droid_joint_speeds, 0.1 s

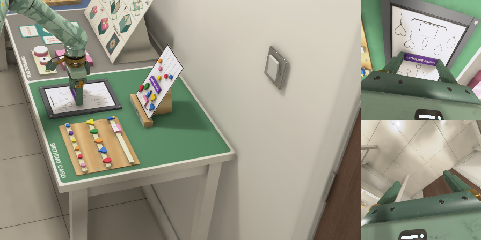R joints 104 54 -71 87 -148 146 155, 537 -356 1045, 0 0 -100, 0 100 0, 110. L joints 36 117 -74 94 136 -53 11, 225 667 842, 1 0 -100, -50 87 -1, 83. Torso joints 249. Base. Camera 675 -858 1941, -5 80 -60, 99 14 10

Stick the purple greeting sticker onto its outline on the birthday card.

[0.00, 0.00, 0.00, 0.00, 0.00, 0.00, 0.00, 0.00, 0.00, 0.00, 0.00, 0.00, 0.00, 0.00, 0.00, 0.30, 0.000, 0.000, 0.000, 0.00]
